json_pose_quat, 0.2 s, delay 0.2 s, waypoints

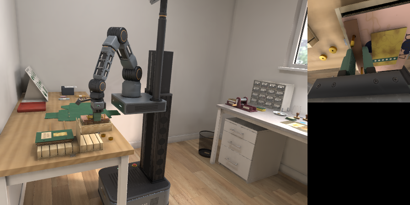R 363 243 80, 0 0 -100, -1 -100 0, 20. Base. Camera 612 1355 460, -47 -85 -23, -88 47 8
{"arm": {"position": [0.363, 0.243, 0.080], "rotation": [0.001, -1.000, 0.005, -0.002], "gripper": 0.020}, "base": [0.000, 0.000, 0.000]}

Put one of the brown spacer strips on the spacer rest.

{"arm": {"position": [0.363, 0.243, 0.090], "rotation": [0.001, -1.000, 0.007, -0.002], "gripper": 0.000}, "base": [0.000, 0.000, -0.001]}
